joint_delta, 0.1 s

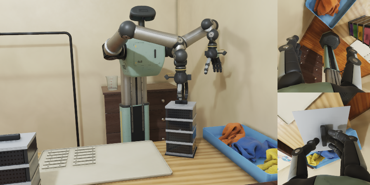R joints 111 6 -112 88 -68 23 37, 527 21 325, -3 4 -100, -71 70 5, 24, tips 0 -21 144, 23 20 147, 0 20 147, -23 20 146. L joints 161 63 -143 130 -84 30 -106, 384 357 444, 0 0 -100, 34 -94 0, 126, tips 0 76 145, 23 -74 147, 0 -74 147, -23 -74 147. Torso joints 839. Base. Camera 1738 -784 607, -90 40 -17, 41 91 -3

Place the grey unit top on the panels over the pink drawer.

R527527513510475522505522t500487500i500512500m500512500r500513500 L499499501500501500501500 B500500500
